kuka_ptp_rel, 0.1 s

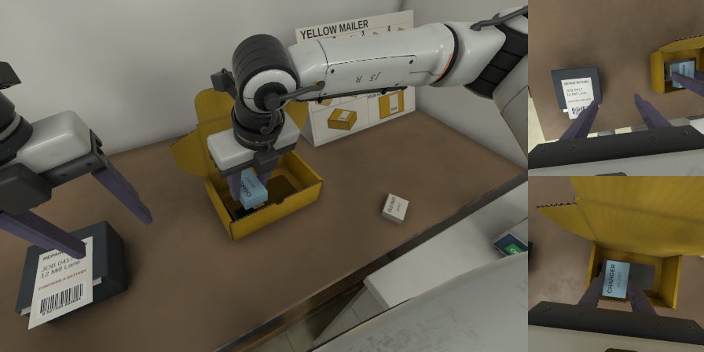R joints 99 39 -93 119 -97 85 -107, 439 -121 80, 25 3 -97, 12 -99 1, 49. L joints 105 39 -87 115 -74 88 -97, 388 103 142, 2 -14 -99, 12 -98 14, 84. Torso joints 291. Base. Camera 143 -31 440, 63 -27 -73, -39 -92 0

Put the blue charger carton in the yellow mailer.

R: PTP_REL {A1 -1.73, A2 -0.31, A3 -1.18, A4 -0.53, A5 -2.23, A6 -1.34, A7 0.17}
R: GRIP(42.9)
L: PTP_REL {A1 -0.04, A2 -0.01, A3 -0.02, A4 -0.08, A5 -0.01, A6 -0.01, A7 -0.07}
